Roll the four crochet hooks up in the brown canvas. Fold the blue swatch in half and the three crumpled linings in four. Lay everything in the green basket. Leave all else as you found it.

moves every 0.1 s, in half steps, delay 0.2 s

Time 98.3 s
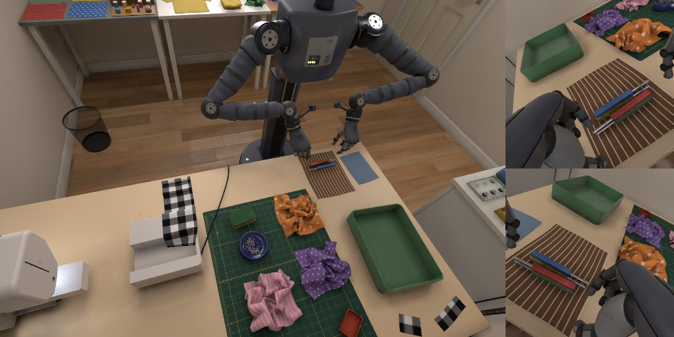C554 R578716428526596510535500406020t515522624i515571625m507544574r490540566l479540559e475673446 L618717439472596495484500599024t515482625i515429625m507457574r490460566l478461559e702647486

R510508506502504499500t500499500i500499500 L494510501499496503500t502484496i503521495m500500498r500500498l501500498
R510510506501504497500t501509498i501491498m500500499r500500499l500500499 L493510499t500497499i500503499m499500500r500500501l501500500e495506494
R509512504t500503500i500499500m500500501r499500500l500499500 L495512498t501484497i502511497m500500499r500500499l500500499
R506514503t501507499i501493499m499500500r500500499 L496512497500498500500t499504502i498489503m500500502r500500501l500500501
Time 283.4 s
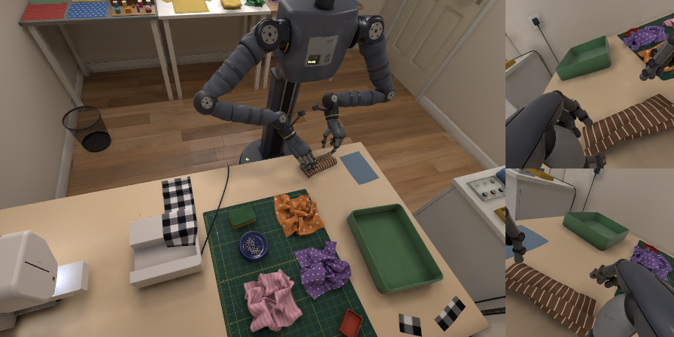C554 R579717421538592496551475418087t515498624i521600626m504600625r488600622l472599605e470658437 L609718439486592464451525584025t515481624i515425625m506457574r490460566l478461560e680683503

R518482509501500502500t500506500i500489500m500488500r500489500l500490502 L530494498502502499500e530476502
R523486510504500507500t500507500i500488500m500488500r500489500l500491501 L538492498e536470504
R526494511506502512500t500506500i500501500m500501500r500496500l500498500 L541490497503502501500
R525498509506502515500t500514499i500499500m500501500r500498500l500501500 L544488497503504501500
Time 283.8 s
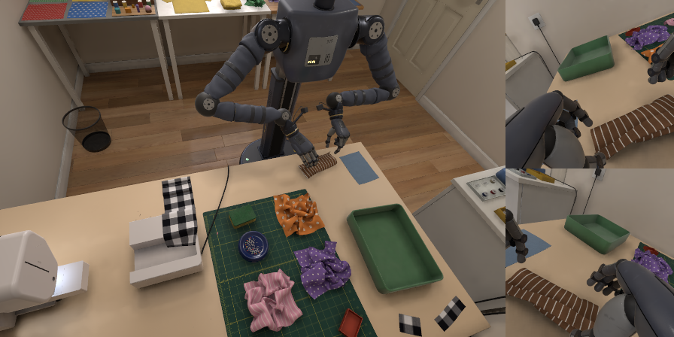C554 R583714422537593498552477417060t515510624i521585626m504585625r488586622l472585609e473660434 L615717438485593465453524585025t515481624i515425625m506457574r490460566l478461560e686678504

R523500509506502515500t500501500i500496500m500497500r500496500l500498500 L544490497
R522500507507502514500t500506499i500492499r500496500e547504469 L542490498500502500500
R522500507507502514500t500495501i500500499m500499500r500499500l500499500e548504471 L541490497501504502500
R523498506506502515500t500496500i500499500m500498500r500499500l500499500 L543490496503504501500
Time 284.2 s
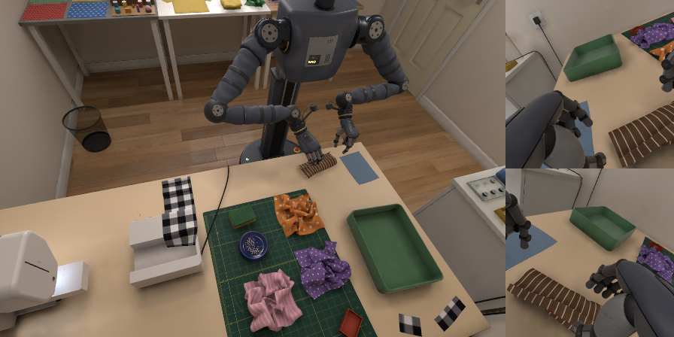C554 R587714424528596501552486416051t515517624i521583626m504584625r488583622l472584609e480662430 L623715438485593467454523586025t515481624i515425625m506457574r490460566l478461560e692672507

R522500507507502517500 L541490497
R522500507507502517500t500498500l500499500 L536490499500502500500
R521500505507502514500 L530492500
R521500505507502514500 L521496498502502499500
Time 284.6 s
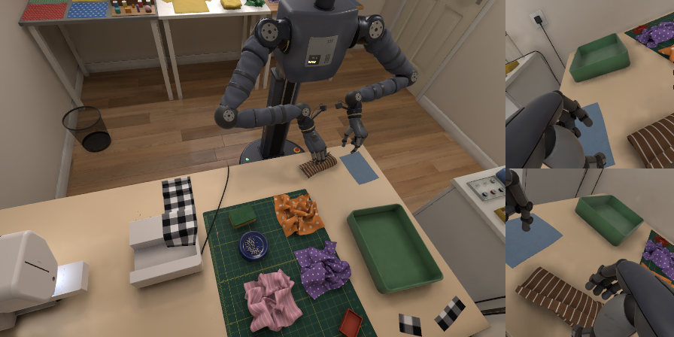C554 R591714426516598506552496415052t515513624i521581625m504581625r488581622l472583609e490663424 L632713437484593468456522587025t515481624i515425625m506457574r490460566l478461560e699664510

R518500504506502515500 L514498497
R518502504506502515500
R518502504506502515500
R516502505508502516500
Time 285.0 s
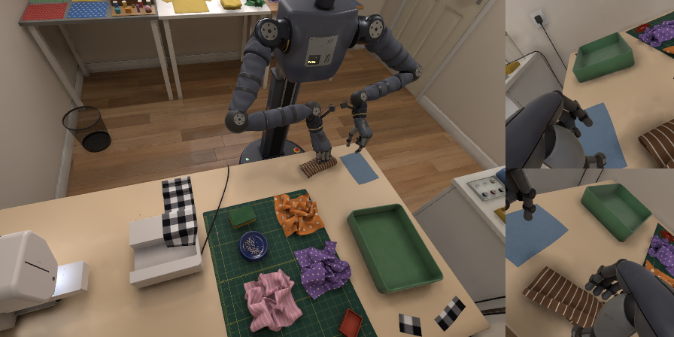C554 R596715427504599511550508414052t515513624i521580625m504580625r488581622l472583609e503665420 L636712437483594469457521588025t515481624i515425625m506457574r490460566l478461560e703659513

R513502504507502514500
R513504502505502513500
R510504502504502512500
R507502501504502507500
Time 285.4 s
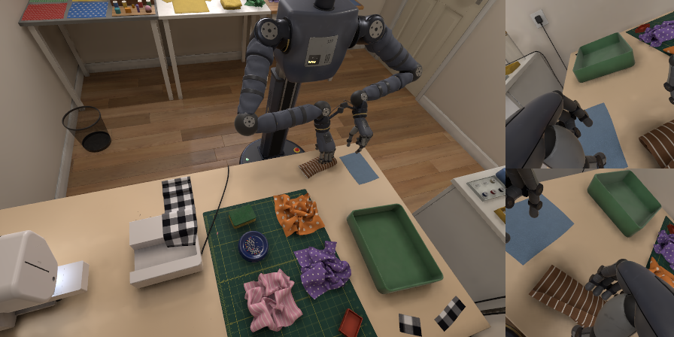C554 R598715428494598516548517414052t515513624i521580625m504580625r488581622l472583609e511665418 L636712437483594469457521588025t515481624i515425625m506457574r490460566l478461560e703659513

R503500501502502504500
R501500502501500502500
hold
hold
